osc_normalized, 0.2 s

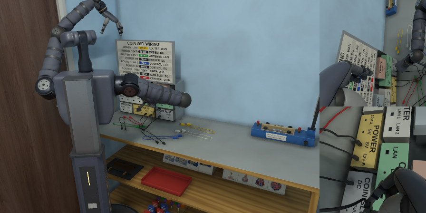R 499 -368 894, 30 -65 -70, 91 42 0, 0, tips 15 35 124, 16 56 125, 7 45 63, -10 43 56, -22 42 51. L 423 -93 1450, 15 16 -97, -13 98 15, 96, tips 15 12 123, 21 -106 124, 4 -106 125, -13 -107 122, -28 -104 102. Base. Camera -1350 -373 1599, 94 -1 -35, -2 -100 -3

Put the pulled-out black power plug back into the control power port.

[0.079, 0.118, 0.059, -0.003, 0.004, 0.241, 1.00, 0.002, 0.001, 0.000, 0.006, -0.006, -0.007, 0.000, 0.000, 0.000, 0.000, 0.000, 0.000, 0.000, 0.000, 0.000, 0.000, 0.000, 0.000, 0.000, 0.000, 0.000, -1.00, 0.000, 0.000, 0.000, 0.000, 0.000, 0.000, 0.000, 0.000, 0.000, 0.000, 0.000, 0.000, 0.000, 0.000, 0.000, 0.000, 0.000, 0.000]
